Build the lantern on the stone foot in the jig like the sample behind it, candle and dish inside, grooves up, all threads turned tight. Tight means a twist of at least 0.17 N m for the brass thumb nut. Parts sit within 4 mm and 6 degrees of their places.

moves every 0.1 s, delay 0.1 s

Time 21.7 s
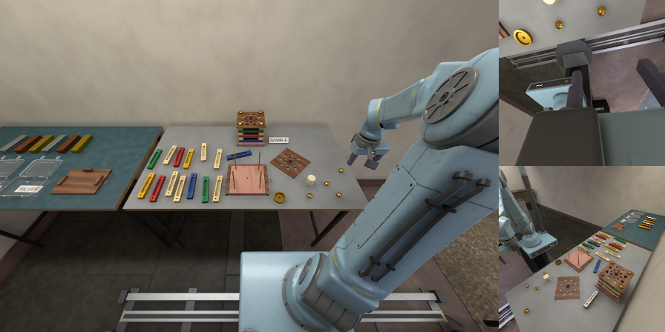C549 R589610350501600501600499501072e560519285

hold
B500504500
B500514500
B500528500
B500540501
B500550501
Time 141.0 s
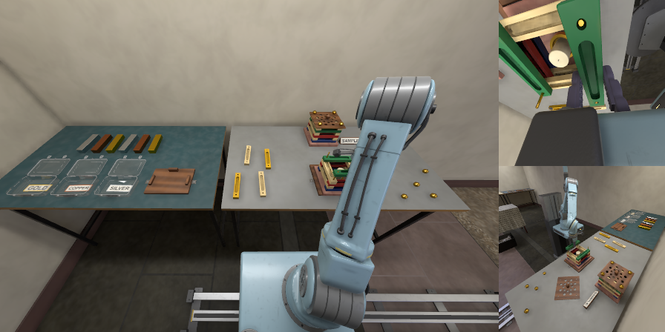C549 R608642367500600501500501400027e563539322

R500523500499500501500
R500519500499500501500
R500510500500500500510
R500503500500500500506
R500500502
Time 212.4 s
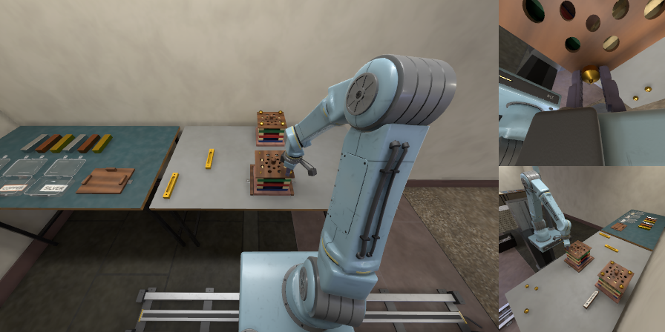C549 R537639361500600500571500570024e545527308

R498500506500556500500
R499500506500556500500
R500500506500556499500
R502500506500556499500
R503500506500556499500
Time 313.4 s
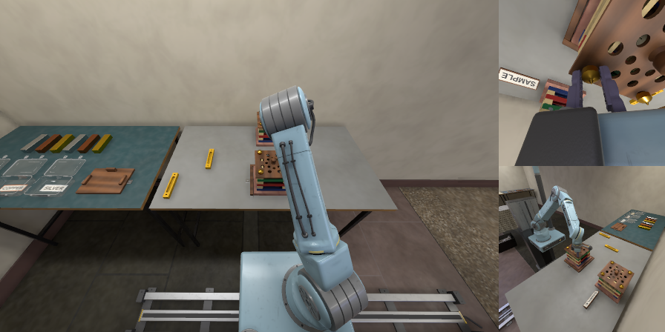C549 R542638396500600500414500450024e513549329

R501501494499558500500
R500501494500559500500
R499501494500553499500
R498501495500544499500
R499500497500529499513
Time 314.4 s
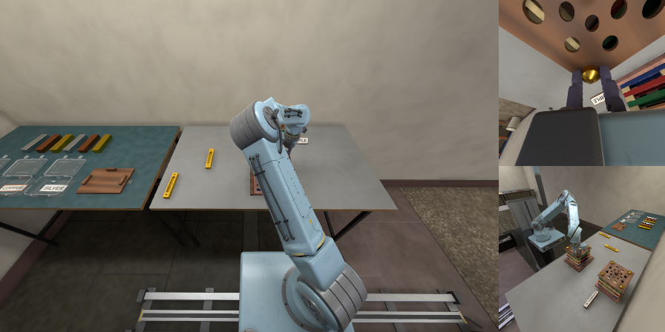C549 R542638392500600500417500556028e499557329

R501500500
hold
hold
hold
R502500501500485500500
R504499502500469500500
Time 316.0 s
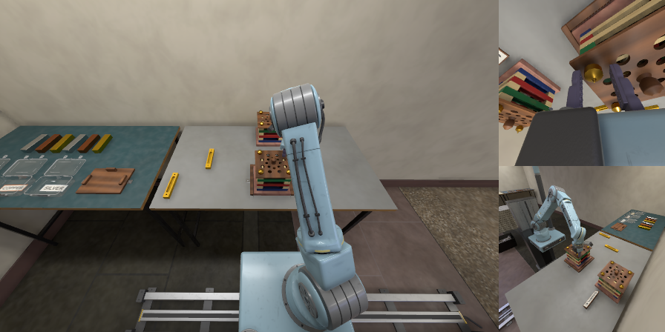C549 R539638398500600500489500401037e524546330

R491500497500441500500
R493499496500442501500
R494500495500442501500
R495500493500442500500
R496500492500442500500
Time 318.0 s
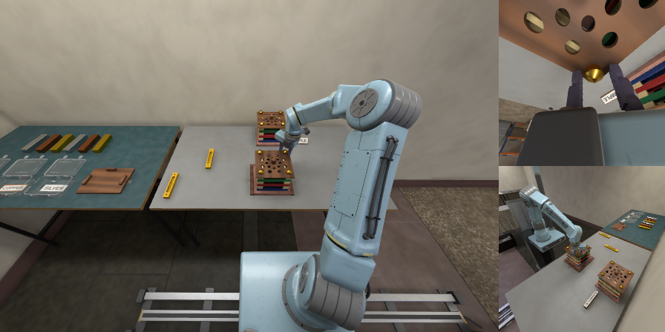C549 R543638392500600500415500553037e566544327

R498501505500470500478
R497501503500485500500
hold
hold
hold
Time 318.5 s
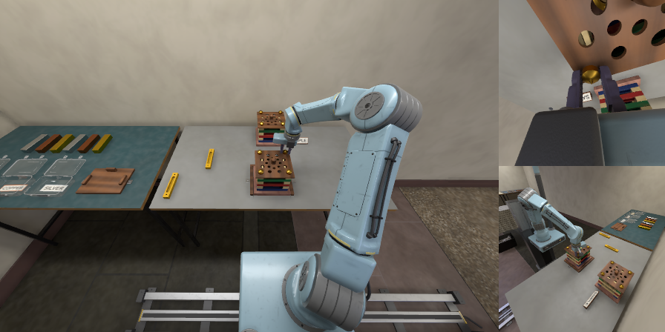C549 R542639394500600500402500519024e568546328

hold
R499500498500515500500
R498500497500530500500
R497500496500542500500
R497500496500549500500
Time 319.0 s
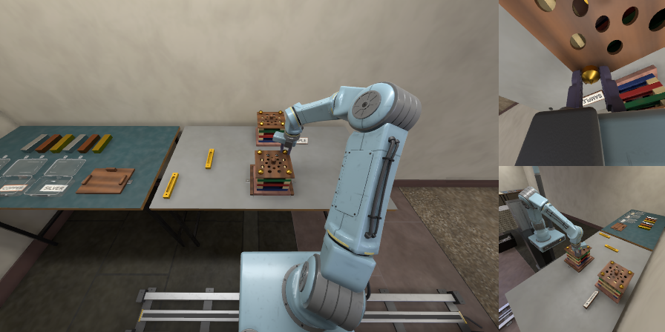C549 R542639392500600500422500563024e564544327

R496500496499553500500
R495500497499555500500
R494500498500556499500
R494500499500556499500
R494500500499556499500
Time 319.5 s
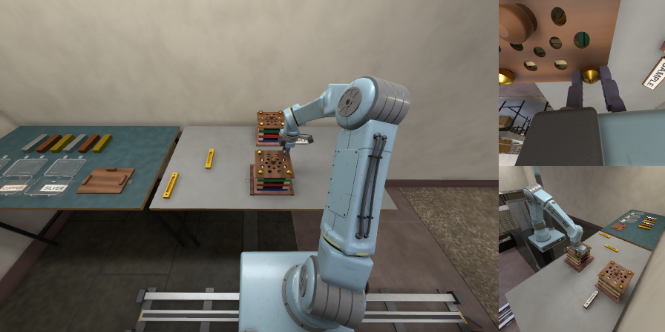C549 R539638391500600500504500600024e554541326

R494500501499557500500
R494500503500558500500
R495500504500559499500
R496500505499558499500
R497500505499558500500
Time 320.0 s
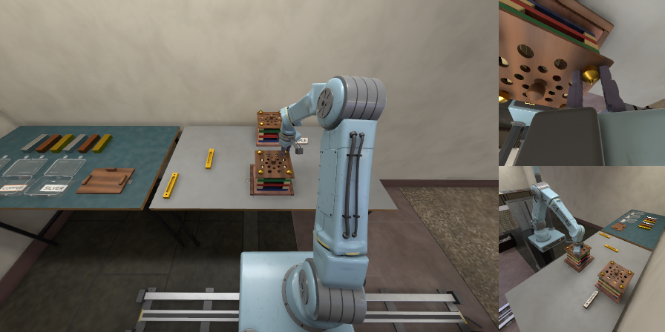C549 R537638393500600500594500534024e543540326

R499500505500558500500
R500500505500558499500
R501500505499559499500
R502500505499559500500
R504500504500558500500
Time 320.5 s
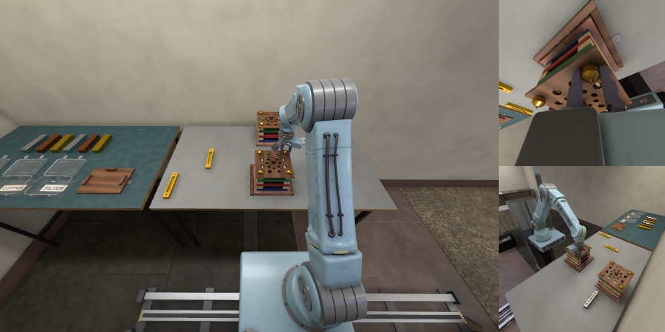C549 R537638395500600500580500440024e533542328

R505500503500559499500
R505500502499559499500
R505500501499558500500
R506500499500558500500
R506500498500558499500
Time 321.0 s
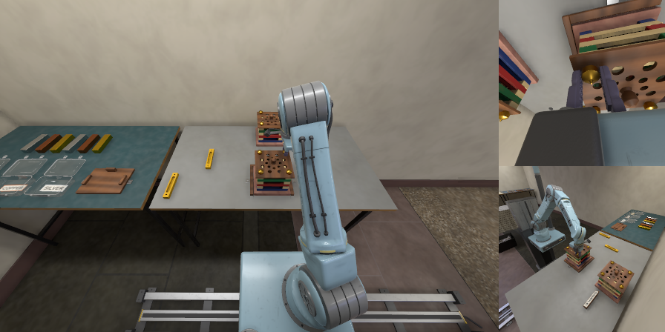C549 R539638397500600500484500401024e523545329

R505500497499559499500
R505500496499559500500
R504500495500558500500
R503500494500557500500
R501500493499559499500
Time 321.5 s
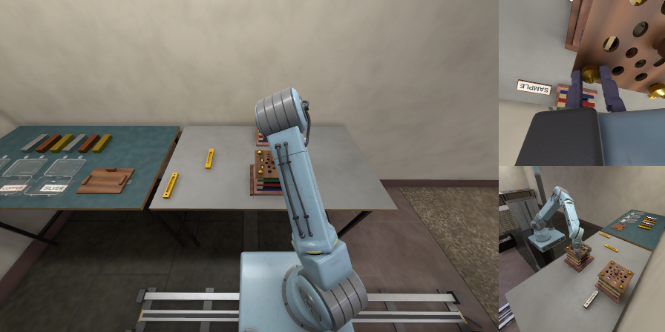C549 R542638395500600500405500469024e511550329

R500500493499558499500
R499500494500552500500
R498500495500542500513
R499500496500528500500
R500500498500512500500
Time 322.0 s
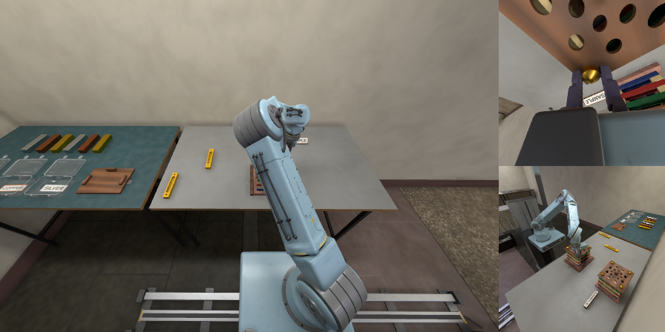C549 R542638392500600500414499552035e500556329

R501501499
hold
hold
R501500500500497500500
R502499501500485500500
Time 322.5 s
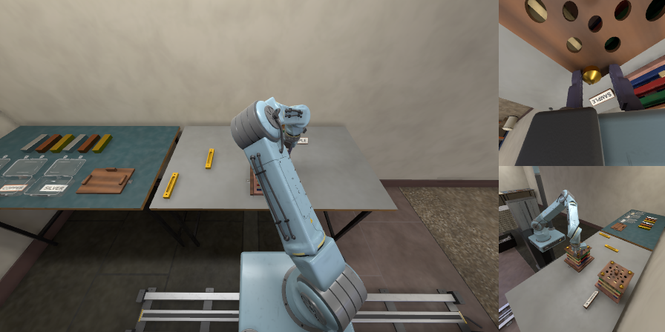C549 R542638392500600500415500552037e500556329

R504499503500470500500
R503499505500456500500
R502499507500447500500
R499500508500442500500
R498500509500442500500
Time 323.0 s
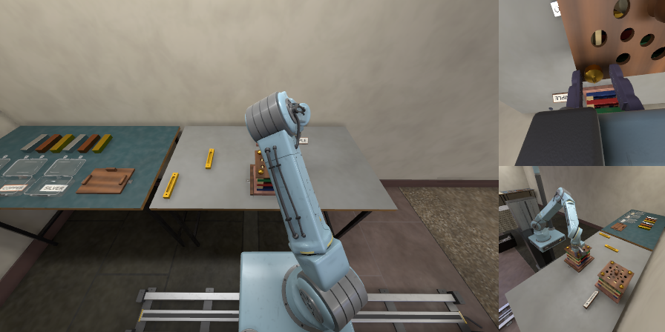C549 R543638395500600500404500473037e511550330

R495500508500442501500
R494500506500443501500
R493500504500442500500
R492500503500442500500
R492499501500442501500
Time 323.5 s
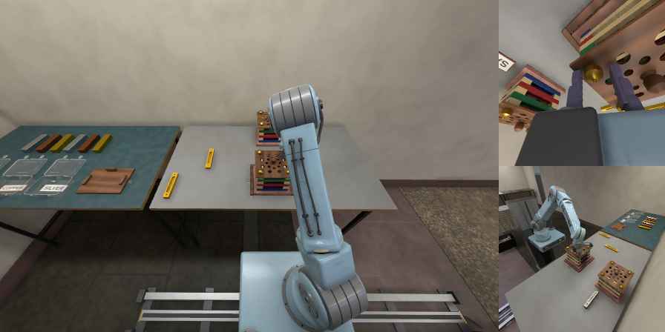C549 R540638398501600500480500402037e522546330

R492500499500442501500
R492500497500442500500
R492500496500442500500
R494500495500442500500
R495500493500442501500
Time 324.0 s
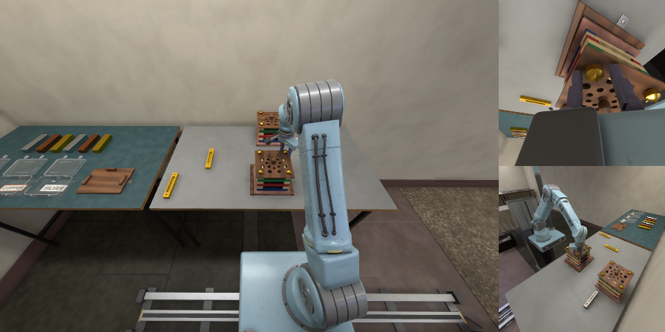C549 R536638396500600500584500446037e532543328

R496500492500443501500
R498500492500442500500
R501499491500442500500
R503500491500441501500
R504500492500442501500
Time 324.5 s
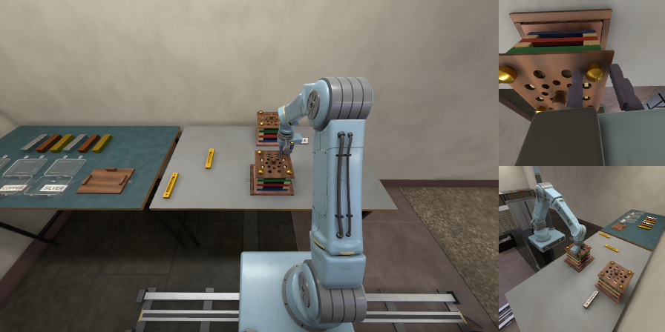C549 R535638392500600500591500541037e542540326

R505500494500443500500
R506499495501443500500
R508500496500443501500
R508500498500444501500
R508501500500445501500
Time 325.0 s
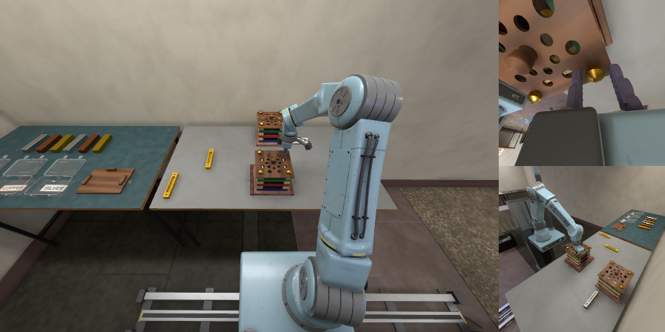C549 R539638390500600500508500600037e554540325

R508500501500446500500
R508500503501446500500
R506500505500447501500
R506500506500447501500
R504501506500451501500
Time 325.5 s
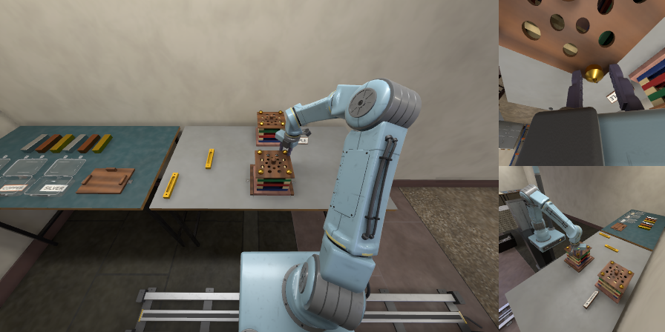C549 R543638392500600500415500553037e565544326

R501501506500458500500
R498501505500470500478
R497501503500485500500
hold
R498500500
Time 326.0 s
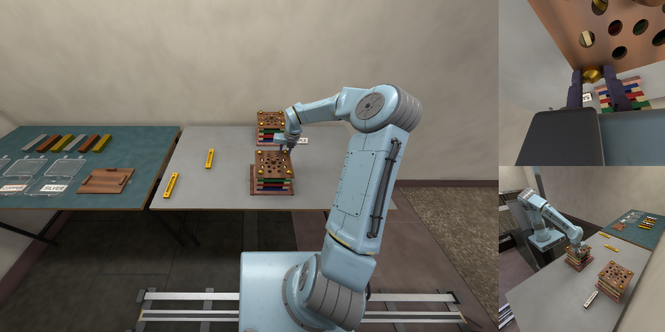C549 R542639393500600500402500518024e568546328

hold
hold
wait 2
R499500498500515500500
R498500497500531500500
R497500496500543500500
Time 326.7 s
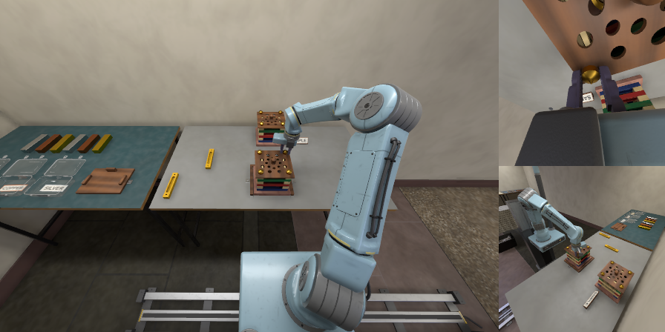C549 R542639393500600500408500540024e566545328

R497500496500550500500
R496500496500554500500
R495500497500555499500
R494500498499555499500
R494500499499555500500
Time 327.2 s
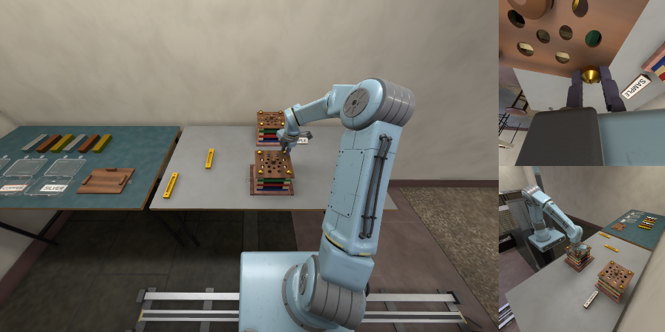C549 R540639391500600500483500598024e557541326

R494500500500556500500
R494500501500556499500
R495500503499558499500
R495500504499558500500
R496500504500559500500
